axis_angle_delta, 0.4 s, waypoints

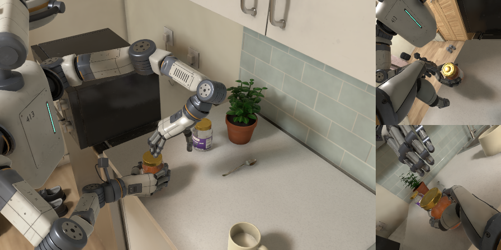R 364 127 70, 11 97 -20, 99 -11 -1, 52, tips 16 14 124, 21 80 125, 4 82 125, -13 86 122, -28 88 109. L 431 95 178, 0 -1 -100, 97 23 0, 80, tips 15 1 124, 20 -94 126, 4 -94 125, -12 -94 122, -27 -93 108. Camera 622 -682 857, -15 79 -60, 98 19 0

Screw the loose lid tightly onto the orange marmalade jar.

right position: -6.4 6.3 0.1; rotation: 0.01 0.02 1.00 12.0; gripper: 3.7; thumb: 0.4 4.3 -1.3; index: -0.1 -2.5 -0.4; middle: 0.0 -1.5 -0.3; ring: 0.0 -0.5 0.0; little: 0.1 -0.3 0.1
left position: 1.3 6.7 0.7; rotation: 0.00 0.01 1.00 34.4; gripper: 8.1; thumb: 0.0 0.0 0.0; index: 0.0 -0.1 0.0; middle: 0.0 0.0 0.0; little: 0.0 -0.3 -0.1
